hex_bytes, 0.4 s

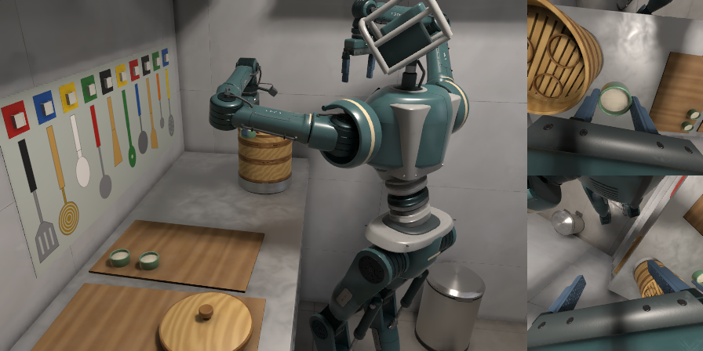R 315 261 1377, 0 100 0, -80 0 -60, 110. L -50 437 1344, 0 100 -1, -29 -1 -96, 53. Base. Camera 711, 0 41 91, 100 -1 0

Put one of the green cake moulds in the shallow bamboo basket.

80080080080080080000068D2CB78D80080080092C800800800
